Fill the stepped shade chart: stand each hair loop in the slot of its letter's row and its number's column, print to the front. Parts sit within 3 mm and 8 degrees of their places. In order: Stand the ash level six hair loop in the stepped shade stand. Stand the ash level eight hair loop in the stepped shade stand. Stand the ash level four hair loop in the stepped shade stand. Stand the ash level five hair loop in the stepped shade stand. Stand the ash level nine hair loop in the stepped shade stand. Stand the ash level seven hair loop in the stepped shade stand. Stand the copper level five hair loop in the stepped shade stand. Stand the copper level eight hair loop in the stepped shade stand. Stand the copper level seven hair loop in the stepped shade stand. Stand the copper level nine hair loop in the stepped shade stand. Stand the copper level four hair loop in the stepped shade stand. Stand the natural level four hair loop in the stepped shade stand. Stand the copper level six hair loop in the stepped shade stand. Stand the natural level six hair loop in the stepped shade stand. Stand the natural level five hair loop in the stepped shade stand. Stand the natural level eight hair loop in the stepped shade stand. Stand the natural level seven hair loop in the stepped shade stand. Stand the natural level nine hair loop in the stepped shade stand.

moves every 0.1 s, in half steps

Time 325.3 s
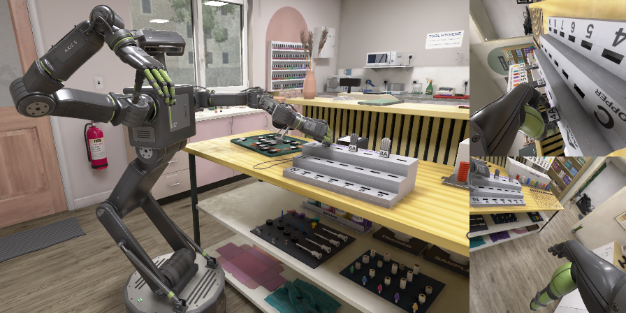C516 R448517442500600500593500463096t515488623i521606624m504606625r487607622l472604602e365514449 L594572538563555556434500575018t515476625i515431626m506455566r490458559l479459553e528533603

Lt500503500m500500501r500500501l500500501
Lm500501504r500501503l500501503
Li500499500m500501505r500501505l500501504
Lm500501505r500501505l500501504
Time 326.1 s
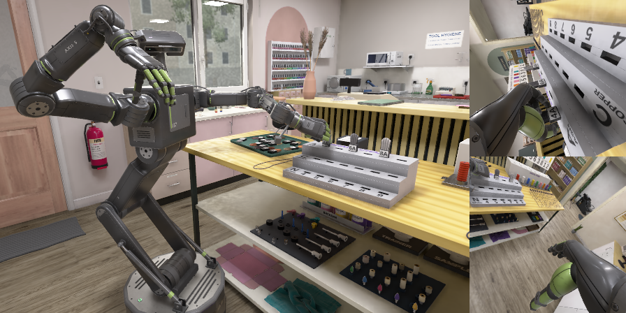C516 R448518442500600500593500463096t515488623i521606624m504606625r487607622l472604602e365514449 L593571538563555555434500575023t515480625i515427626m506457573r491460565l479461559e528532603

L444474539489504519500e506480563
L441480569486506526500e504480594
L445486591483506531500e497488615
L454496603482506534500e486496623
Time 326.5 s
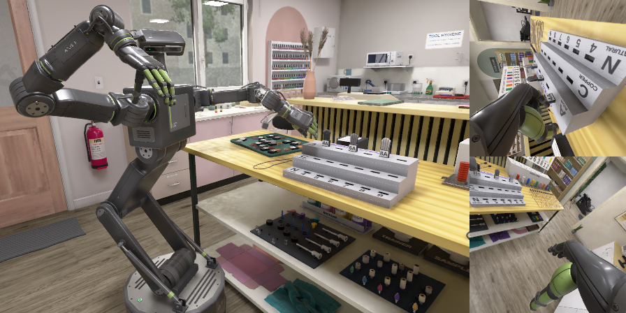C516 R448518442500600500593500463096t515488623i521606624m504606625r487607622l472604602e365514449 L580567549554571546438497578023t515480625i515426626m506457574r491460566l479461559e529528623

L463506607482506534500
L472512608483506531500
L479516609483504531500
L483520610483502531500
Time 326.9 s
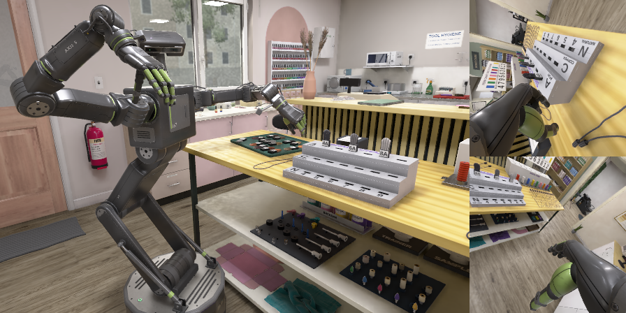C516 R448517442500600500593500463096t515488623i521606624m504606625r487607622l472604602e366515449 L572570572537587533443494582023t515480625i515426626m506457574r491460566l479461559e521530650

L485520609483502529500
L487520611484502527500
L487520609484502527500
L486520607484500527500
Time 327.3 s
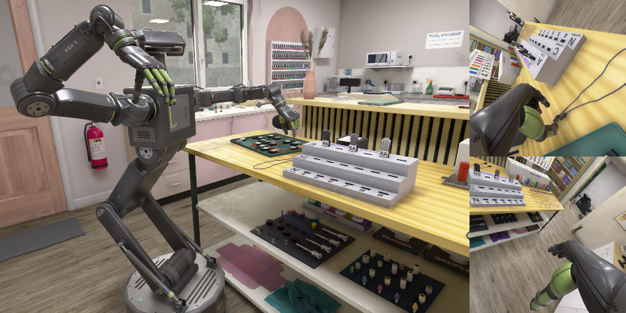C516 R448517442500600500593500463096t515488623i521606624m504606625r487607622l472604602e366515449 L568575596519596521446493584023t515480625i515426626m506457574r491460566l479461559e507534670

L484518607484500525500
L484518607484500525500
L482518608486500524500
L482516608485498522500
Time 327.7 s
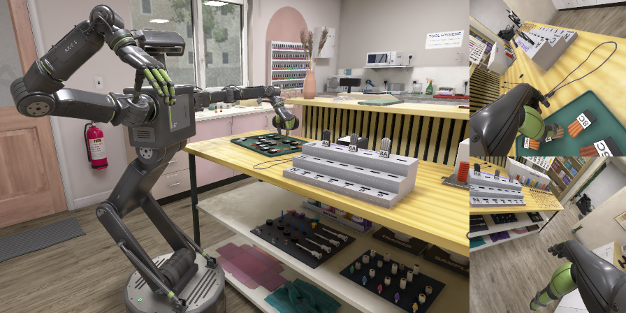C516 R448517442500600500593500463096t515488623i521606624m504606625r487607622l472604602e366515449 L565579616503599510447493584023t515480625i515426626m506457574r491460566l479461559e493534681

L482516606485498520500
L480516606485498520500
L478516605485498520500
L478516605485498520500
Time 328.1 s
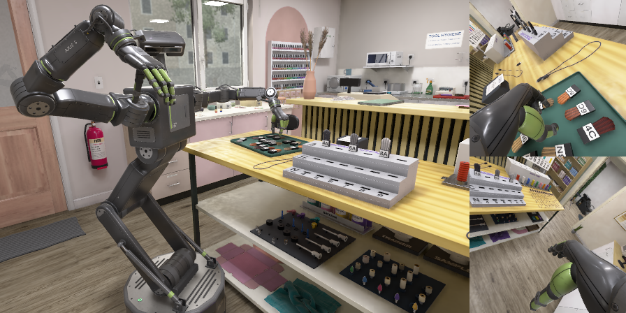C516 R448517442500600500593500463096t515488623i521606624m504606625r487607622l472604602e366515449 L559583639488599498446495584023t515480625i515426626m506457574r491460566l479461559e483534687

L478518605484498519500
L475518604486498518500
L471518603486498518500
L469522597488498516500
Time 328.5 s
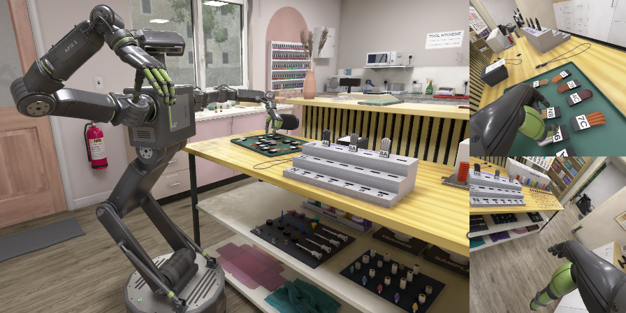C516 R448517442500600500593500463096t515488623i521606624m504606625r487607622l472604602e366515449 L553587662474595486445498584023t515480625i515426626m506457574r491460566l479461559e481533687

L471524588489498513500
L475526571490498511500
L483528548495498505500
L490524525499500502500
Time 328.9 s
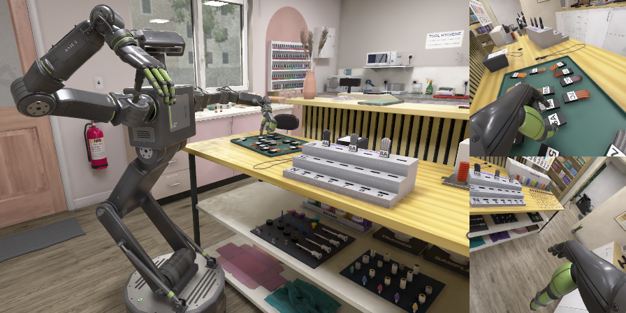C516 R448517443500600500593500463096t515488623i521606624m504606625r487607622l472604602e366515449 L546593681466591476444500583023t515480625i515426626m506457574r491460566l479461559e485535686

L496510507500500502500
hold
hold
hold
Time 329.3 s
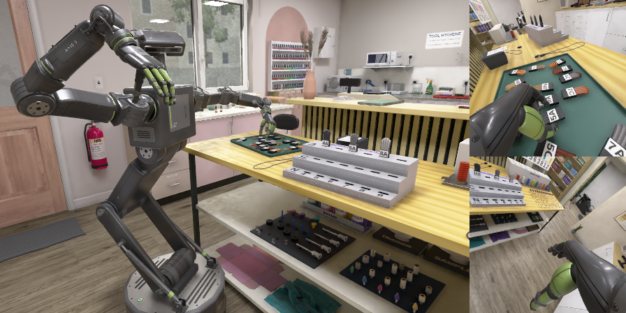C516 R448517442500600500593500463096t515488623i521606624m504606625r487607622l472604602e366515449 L545595682465591476444500583023t515480625i515426626m506457574r491460566l479461559e485536685

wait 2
L501498496
hold
L501498498
hold
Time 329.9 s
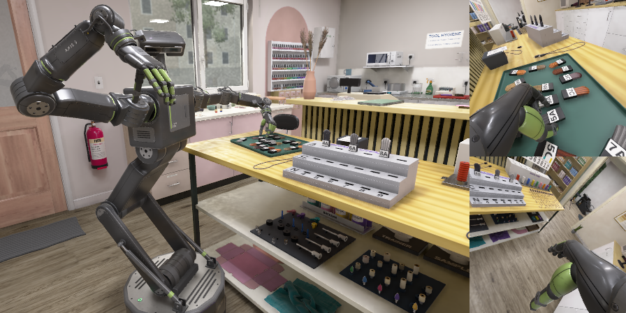C516 R448517442500600500593500463096t515488623i521606624m504606625r487607622l472604602e366515449 L545595682465591477444500583023t515480625i515426626m506457574r491460566l479461559e485536686

hold
L501508496
L501516496
L501522496499500502500
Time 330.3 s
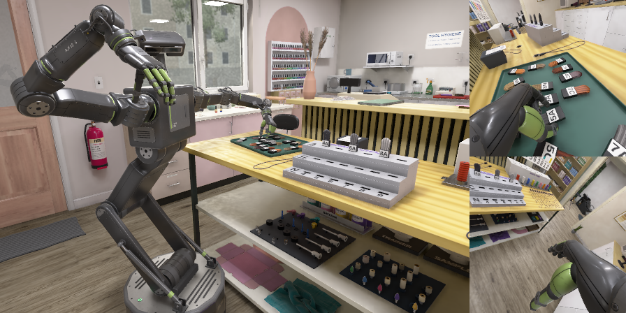C516 R448517442500600500593500463096t515488623i521606624m504606625r487607622l472604602e366515449 L545597681465591476444500583023t515480625i515426626m506457574r491460566l479461559e486536685

L501522498
L502518500500500500500
L502510500t500494500i500506500
L500504498
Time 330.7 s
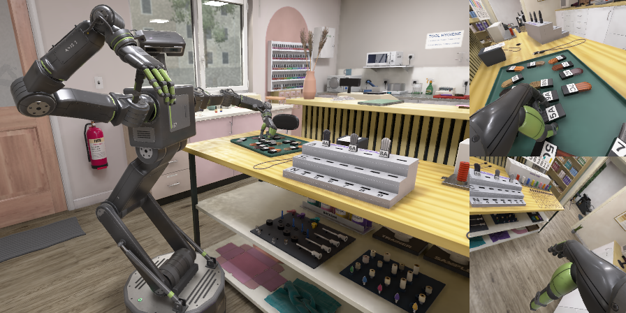C516 R448517443500600500593500463096t515488623i521606624m504606625r487607622l472604602e366515449 L546601681465590476444500583019t515477625i515429626m506457574r491460566l479461559e488538684

Li500506500
L500500500t500499500i500502500
L500500500t500495499i501506499m500500499
Lt500491497i501510497m500500497r500500497l500500497
